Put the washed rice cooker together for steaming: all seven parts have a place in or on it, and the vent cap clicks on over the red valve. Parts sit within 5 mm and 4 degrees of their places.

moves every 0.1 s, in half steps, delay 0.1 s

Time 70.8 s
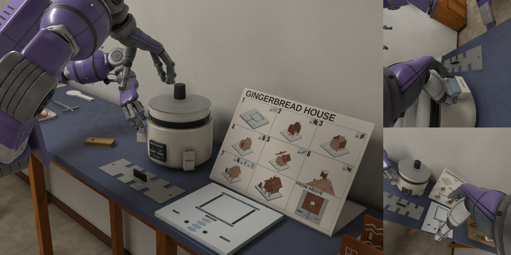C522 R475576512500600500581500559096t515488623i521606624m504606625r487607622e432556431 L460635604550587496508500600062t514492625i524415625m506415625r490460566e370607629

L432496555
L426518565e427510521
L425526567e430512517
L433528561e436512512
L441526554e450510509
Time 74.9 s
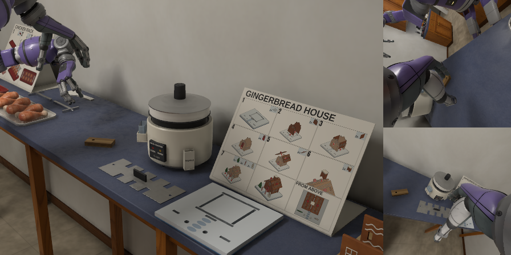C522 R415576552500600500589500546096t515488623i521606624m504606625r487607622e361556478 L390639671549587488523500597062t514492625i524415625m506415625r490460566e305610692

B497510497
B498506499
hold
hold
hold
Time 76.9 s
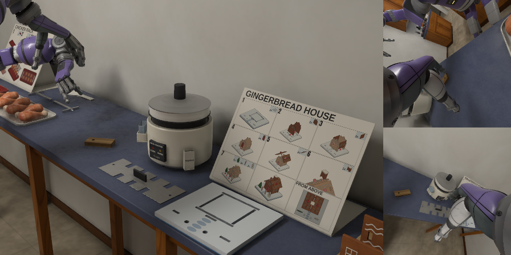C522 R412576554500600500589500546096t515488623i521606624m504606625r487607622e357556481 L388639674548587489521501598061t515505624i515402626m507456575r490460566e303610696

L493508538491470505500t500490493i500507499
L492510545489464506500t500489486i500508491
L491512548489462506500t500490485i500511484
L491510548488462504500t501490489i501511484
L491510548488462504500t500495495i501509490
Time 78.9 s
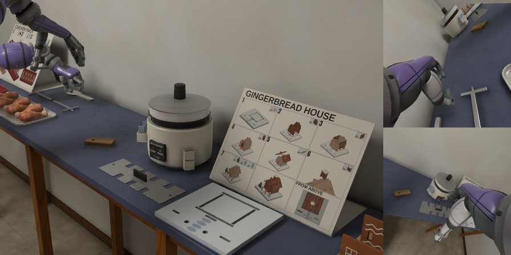C522 R411576554500600500589500546096t515488623i521606624m504606625r487607622e357556481 L379650722531595506413526541021t516478606i517428608m506456574r490460566e279612697

L493510547489462506500
L493510547489464506500
L492512549489464506500e503492501
L494510548489464506500
L493508547489462506500
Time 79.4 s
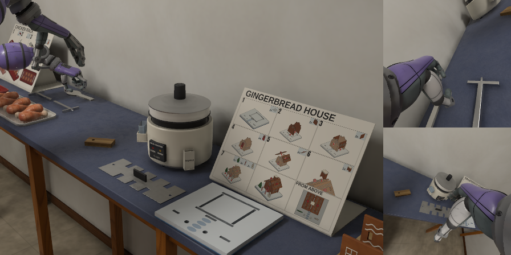C522 R412576554500600500589500546096t515488623i521606624m504606625r487607622e357556481 L376653734524597505403524508021t516478606i517428608m506456574r490460566e279612697

L493510547489462506500
L494512548489462506500
L495512550489462506500
L494510548489464506500
L492510549490464507500
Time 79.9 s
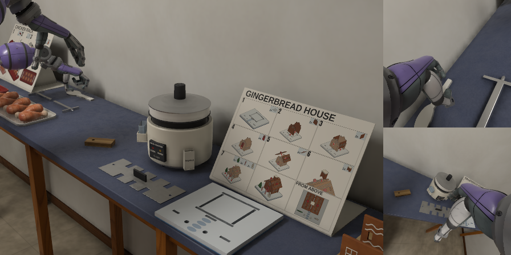C522 R412576554500600500589500546096t515488623i521606624m504606625r487607622e357556481 L374656746518598502405518473021t516478606i517428608m506456574r490460566e282611697

L491510548490464507500
L493512547489462506500
L493512547489462506500
L494512548489462506500
L492510549490464507500
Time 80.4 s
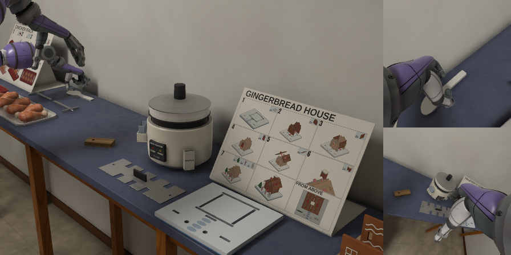C522 R411576554500600500589500546096t515488623i521606624m504606625r487607622e357556481 L372659758513599497419509443021t516478606i517428608m506456574r490460566e289611697

L494510544492468506500
L496508534493474504500
L496506522496482502500
hold
L499500503
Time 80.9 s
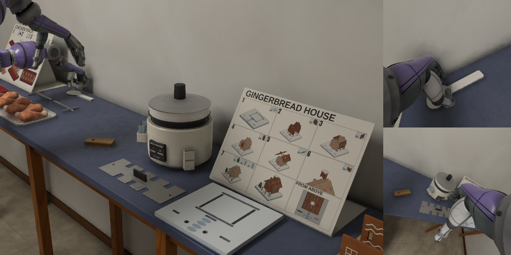C522 R412576554500600500589500546096t515488623i521606624m504606625r487607622e357556481 L370661767511599493434502425021t516478606i517428608m506456574r490460566e300611696

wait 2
L502502499
L502516499
L501532497e503506501
L501542497
L502536499t501498500i500503500
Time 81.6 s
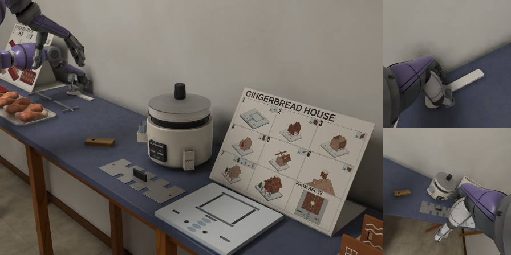C522 R411576554500600500589500546096t515488623i521606624m504606625r487607622e357556481 L370664766510599493434502425021t516478606i517428608m506456574r490460566e300612696

L500530500t501496500i500505500
L500520500
L500510500t501497500i501505500
Lt500498500i500505500
Li500505500
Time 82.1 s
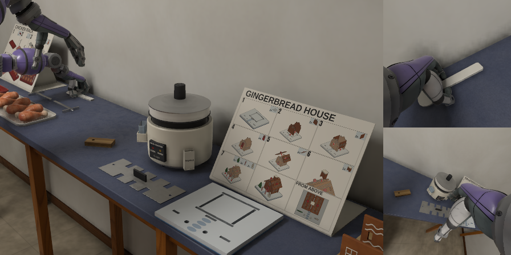C522 R411576554500600500589500546096t515488623i521606624m504606625r487607622e357556481 L370670766511599494434502425015t517475606i517433608m506456574r490460566e301614696

Lt500497501i500505500
Lt500498501i500501500
Lt500499500i500502499m500500499r500500499
Lt500498499i501504498m500500497r500500497
hold
Lt500496499i501505498m500500497r500500497
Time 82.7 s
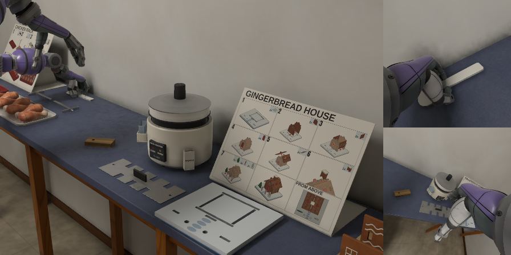C522 R411576554500600500589500546096t515488623i521606624m504606625r487607622e357556481 L370670766510599494434502425010t517472606i518437608m506456572r490460564e301614696

Lm500500497r500500497
Lm500500497r500500497
Lm500500497r500500497
Li501507497m500500497r500500497
L500498500t500495498i501508497m500500497r500499497
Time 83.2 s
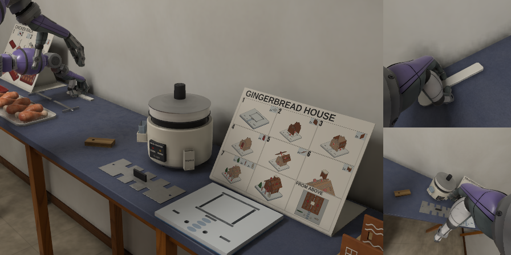C522 R411576554500600500589500546096t515488623i521606624m504606625r487607622e357556481 L370670766511599494434502425010t517471606i518436608m506456568r490460560e301614696

L500490500m500500497
L500480500500502500500r500499498
L496470497m500499498r500499499
L483458493500504500500r500499499
L467450486500506500500r500499499
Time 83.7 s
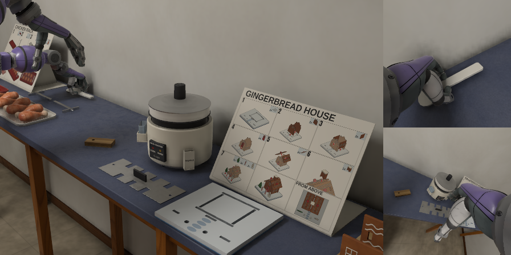C522 R412576554500600500589500546096t515488623i521606624m504606625r487607622e357556481 L370666766510599493433502426010t517471607i518437609m506456564r490458557e300613696

L458446481500508500500
L456450478500508500500
L463460481
L473474487498504501500
L486488494
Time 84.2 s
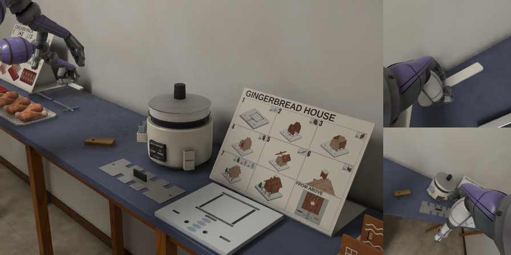C522 R411576554500600500589500546096t515488623i521606624m504606625r487607622e357556481 L360654761510599493429503430010t517471607i518437609m506455563r490457556e285608697

hold
L500500500500500500500
hold
L500500500
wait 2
B500498500
B501496500
B502493500
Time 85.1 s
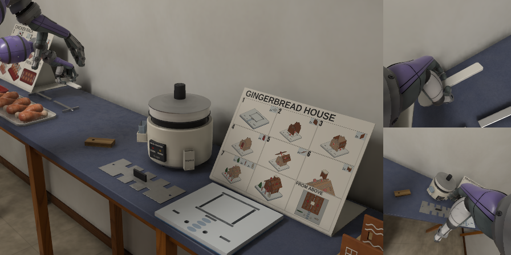C522 R412576554500600500589500546096t515488623i521606624m504606625r487607622e357556481 L359653761510599493428502430010t517471607i518437609m506455563r490457556e283608697

B502491500
B503488500
B503485500
B504482500
B504480500
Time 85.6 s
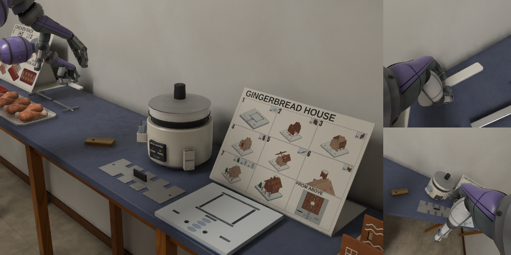C522 R415576550500600500589500546096t515488623i521606624m504606625r487607622e360556477 L363653757510599493428502430010t517471607i518437609m506455563r490457556e286608693

B505478500
B506475500
B507473501
B507471501
B507469500
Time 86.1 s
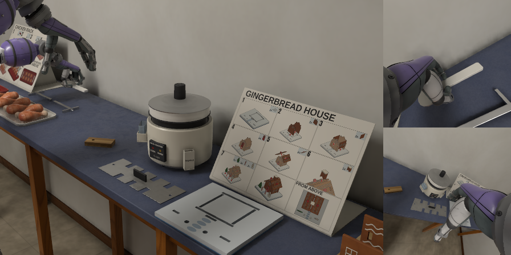C522 R423576541500600500589500546096t515488623i521606624m504606625r487607622e368556468 L370653747510599493428502430010t517471607i518437609m506455563r490457556e294608684

B507467500
B507466500
B508464500
B509462500
B509461501
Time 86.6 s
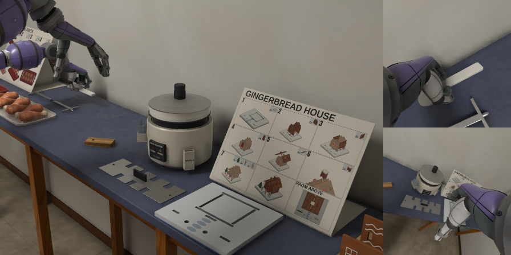C522 R434576528500600500589500546096t515488623i521606624m504606625r487607622e379556455 L381653734510599493428502430010t517471607i518437609m506455563r490457556e305608670

B509459501
B509459500
B509458500
B510458500
B510458500
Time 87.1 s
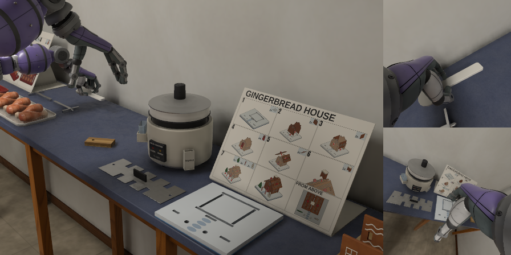C522 R448576511500600500589500546096t515488623i521606624m504606625r487607622e393556438 L395653718510599493428502430010t517471607i518437609m506455563r490457556e319608654

B510457500
B510457501
B510457501
B509457500
B509458500
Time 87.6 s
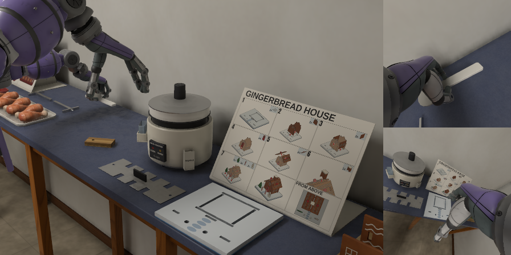C522 R462576495500600500589500546096t515488623i521606624m504606625r487607622e408556422 L409653701510599493429502430010t517471607i518437609m506455563r490457556e333608637

B509459500
B509461501
B509462500
B509463500
B508464500
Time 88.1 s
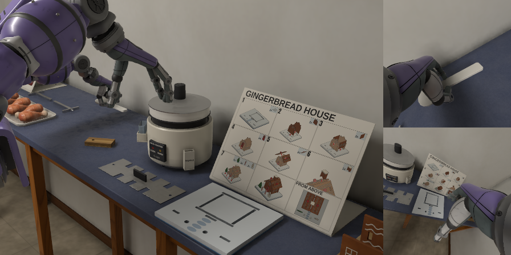C522 R476576479500600500589500546096t515488623i521606624m504606625r487607622e421556405 L422653685510599493429502430010t517471607i518437609m506455563r490457556e346608621

B507466501
B507467501
B507469500
B507472500
B506474500
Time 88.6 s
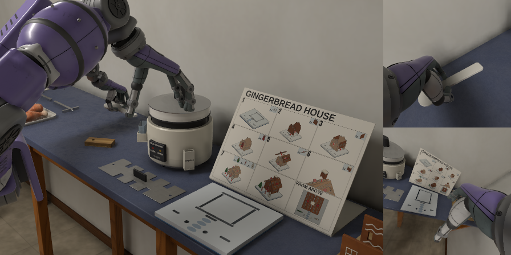C522 R487576465500600500589500546096t515488623i521606624m504606625r487607622e433556392 L434653671510599493429502430010t517471607i518437609m506455563r490457556e358608607

B505476500
B505479500
B504481500
B504483500
B503486500
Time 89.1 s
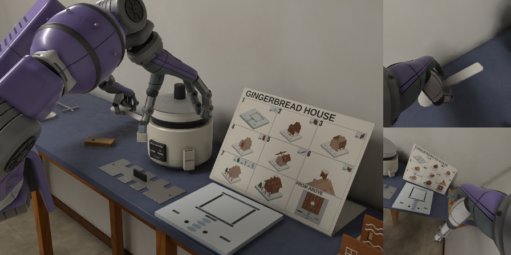C522 R495576456500600500589500546096t515488623i521606624m504606625r487607622e441556382 L442653662510599493429502430010t517471607i518437609m506455563r490457556e365608598

B503489500
B502492500
B501495500
hold
hold
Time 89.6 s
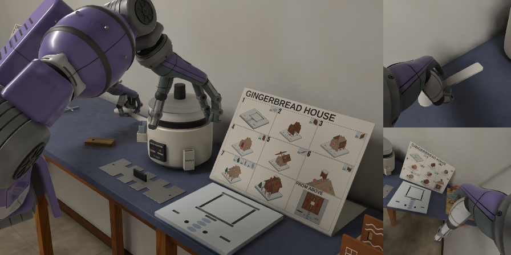C522 R499576452500600500589500546096t515488623i521606624m504606625r487607622e444556378 L445653658509599493429502430010t517471607i518437609m506455563r490457556e369608594

hold
hold
hold
L491494482505502504500
L478486464512504510500
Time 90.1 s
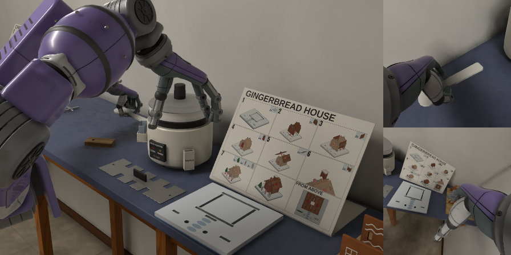C522 R499576452500600500589500546096t515488623i521606624m504606625r487607622e444556378 L445653658510599493429502430010t517471607i518437609m506455563r490457556e369608594

L465478439520508516500
L460472421525510521500
L459470406527510524500
L463468402528510526500
L468468397530512527500
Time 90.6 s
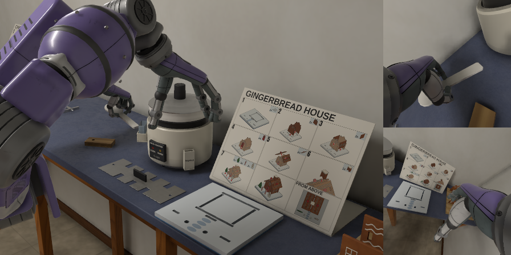C522 R499576452500600500589500546096t515488623i521606624m504606625r487607622e444556378 L437648642495599510424503435010t517471607i518437609m506455563r490457556e353607591

L476466395530512527500
L485468395528512526500
L494470392528512526500
L508472392528510526500
Re500500500 L520474389528510528500e581478520
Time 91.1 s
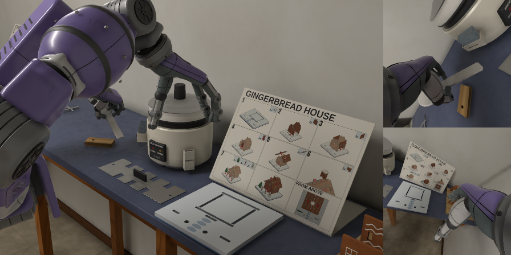C522 R499576452500600500589500546096t515488623i521606624m504606625r487607622e444556378 L431639617476590537417501444010t517471607i518437609m506455563r490457556e348607589

L537476392529512530500
L548476399528510528500
L560482404528510528500e652462500
L568486411528512526500t500494496i501507497r500499500e652430478
L575488419528512526500e647400453
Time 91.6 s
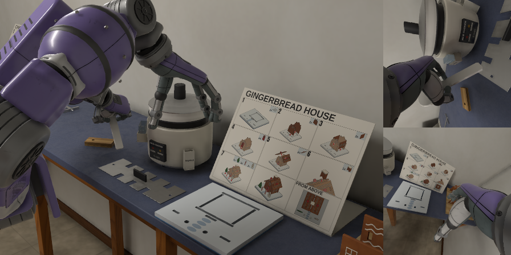C522 R499576452500600500589500546096t515488623i521606624m504606625r487607622e444556378 L441632592461570560413494451010t517471607i518437609m506455563r490457556e376600593

L580488425530510527500e647398431
L585492434529510525500e636424418
L591496438529512525500e628448409
L597498439529512525500e619456396
L596500442529512525500e606476393
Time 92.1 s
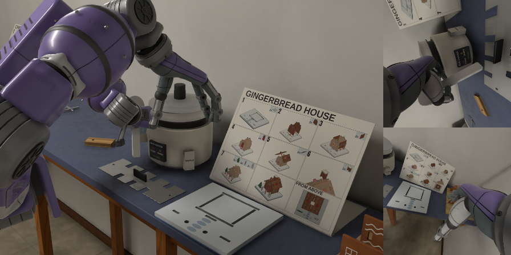C522 R499576452500600500589500546096t515488623i521606624m504606625r487607622e444555378 L462629575455541579411485457010t517471606i517436609m506455563r490457556e413579577

L598496445529512525500e594496395
L597498448529514525500e581514402
L599498452529514525500e574524401
L602498457529514525500e564538411
L602498466529514525500e554560431
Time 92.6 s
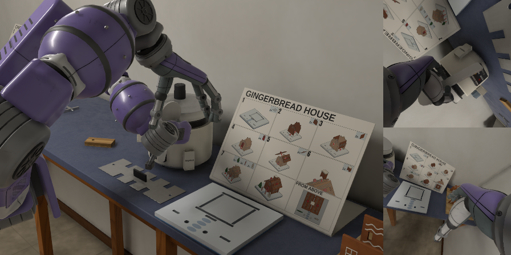C522 R499576452500600500589500546096t515488623i521606624m504606625r487607622e444556378 L487627562457509590412475460010t517471606i517436609m506455563r490457556e437579551

L603498477529514525500e547578443
L589498509528512526500e528572472
L570498542527512524500e514558497
L536500555524510519500e500538525
Re501502502 L510504553516508514500e491526539
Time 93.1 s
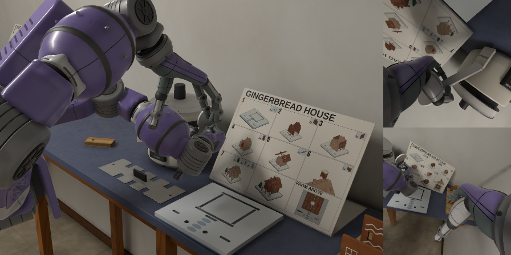C522 R499576451500600500589500546096t515488623i521606624m504606625r487607622e444556378 L511625561467478592415465461010t517471606i517436609m506455563r490457556e447595539

L498504535509506509500e488510536
L497500515
hold
hold
L500500500
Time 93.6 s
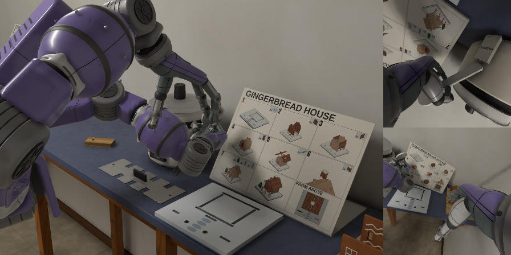C522 R499576451500600500589500546096t515488623i521606624m504606625r487607622e444556378 L512625568473469591416462462010t517471606i517436609m506455563r490457556e446598544

hold
hold
L500502500497500499500
L498504501495500498500
L496506502496500500500
L499506503
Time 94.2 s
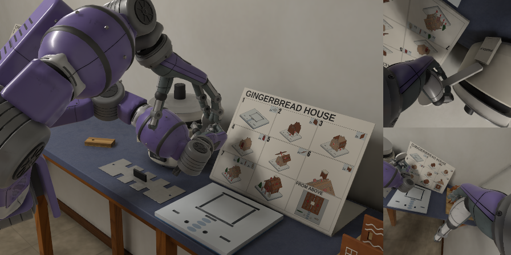C522 R499576452500600500589500546096t515488623i521606624m504606625r487607622e445556378 L512626568473471592415462463010t517471606i517436609m506455563r490457556e446598545

L500506500
L501504497
L502502495497500499500
L500502496495500498500
L498500505485500497500
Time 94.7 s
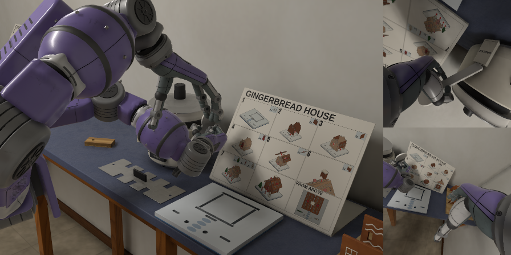C522 R499576452500600500589500546096t515488623i521606624m504606625r487607622e445556378 L512627568473472592415461463010t517471606i517436609m506455563r490457556e446599545

L498496517477500494500
L499492523475500491500
L497494524476502488500t500496497
L491494516481504481500
L482494514485504472500
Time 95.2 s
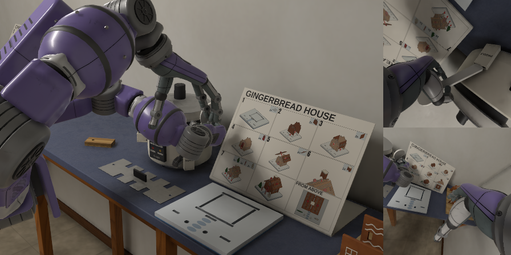C522 R499576452500600500589500546096t515488623i521606624m504606625r487607622e444556378 L511627572472492596412462471010t517471606i517436609m506455563r490457556e443596550

L477496508492504468500
L473500505496504468500
L474504502499502469500e482494526
L476504502498502471500e484496522
L485502501500500482500
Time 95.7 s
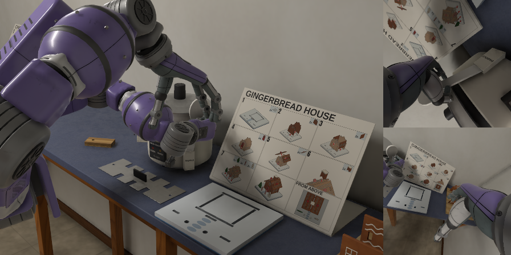C522 R499576452500600500589500546096t515488623i521606624m504606625r487607622e445556378 L505627574475504597404486476010t517471606i517436609m506455563r490457556e437594560

L494502501499500494500
hold
hold
hold
L495504503499500494500
L487508505495500487500
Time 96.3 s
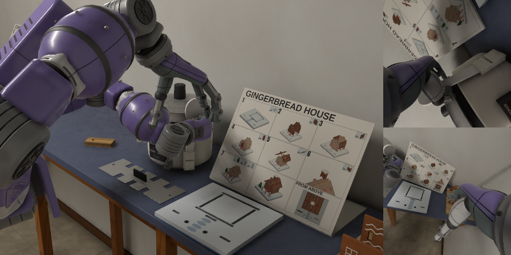C522 R499576452500600500589500546096t515488623i521606624m504606625r487607622e444556378 L503627574476506597403491476010t517471606i517436609m506455563r490457556e435594562

L485514506494500485500
L487518505493500488500
L493526504496500493500
L498532501
L500538500
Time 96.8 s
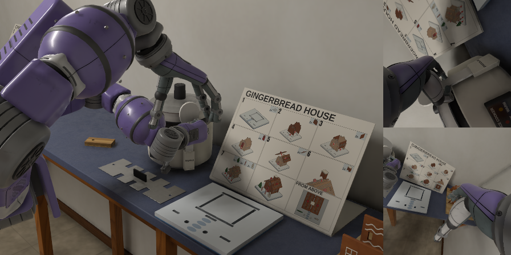C522 R499576452500600500589500546096t515488623i521606624m504606625r487607622e444556378 L501632575477513596403500477010t517471606i517436609m506455563r490457556e433597565

L500536500t499497498i501506497
L500526500t500499499i501502499
L500516500t500501500i500499500
Lt500502500i500499500
Lt500503500i500498500
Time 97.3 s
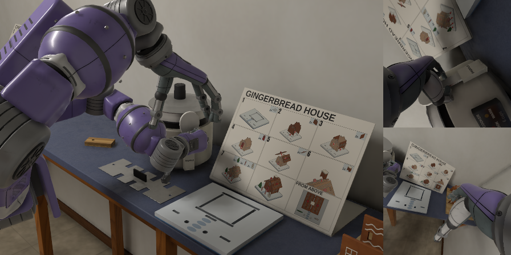C522 R499576452500600500589500546096t515488623i521606624m504606625r487607622e444556378 L501639575477512596403500477011t518471606i518435609m506455563r490457556e434601565

L500500500t500503500i500498500
L501500497t499505500i499494499m500500502r500501502
L504498482t499508500i499491499m500501505r500501505
L506494460t499506500i499493499m500502507r500501505e518494474
L503486433m500501507r500501505
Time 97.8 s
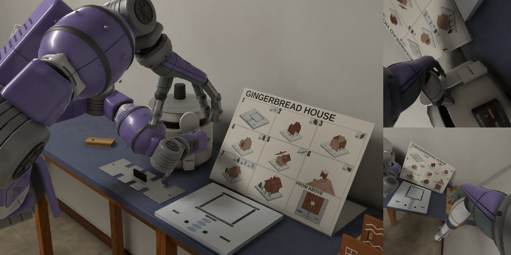C522 R499576452500600500589500546096t515488623i521606624m504606625r487607622e444556378 L501639573477512596403500477022t517479606i517427608m506456567r490458559e435602564

L497478413m500500505r500501505
L487474400m500499504r500502504e532462437
L481470401r500501503e530424416
L482468415e521416416
L483478439e512446437
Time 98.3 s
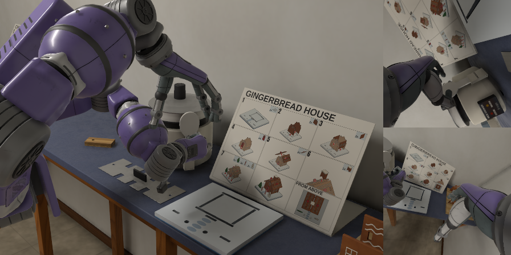C522 R499576452500600500589500546096t515488623i521606624m504606625r487607622e444555378 L499633550477512597403500477025t516481606i516425608m506456574r490460565e443593550

L492488468e503468467
L497498490
hold
hold
hold
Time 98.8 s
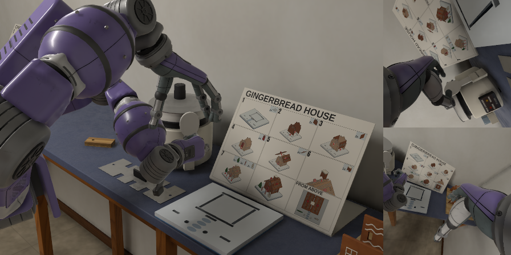C522 R499576452500600500589500546096t515488623i521606624m504606625r487607622e444556378 L498631544477512597403500477025t516481606i516425608m506456574r490460566e444586541

hold
hold
hold
hold
hold
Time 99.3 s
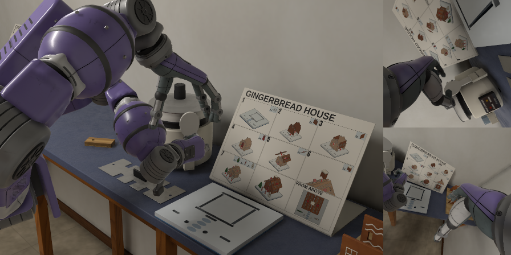C522 R499576452500600500589500546096t515488623i521606624m504606625r487607622e444556378 L498631544477512596403500477025t516481606i516425608m506456574r490460566e444586541

done
